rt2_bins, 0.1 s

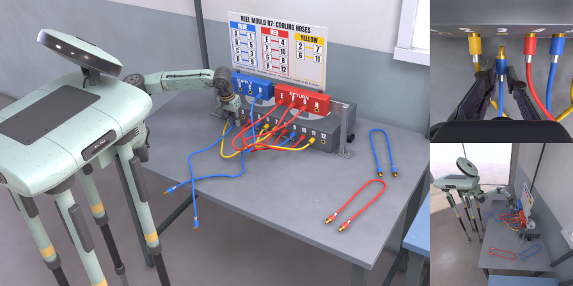R 725 -84 63, 21 0 -98, 0 -100 0, 16. Base. Camera -596 -1094 1210, 61 52 -60, 59 -80 -11

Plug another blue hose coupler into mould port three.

0 128 128 128 128 128 128 255 128 128 128
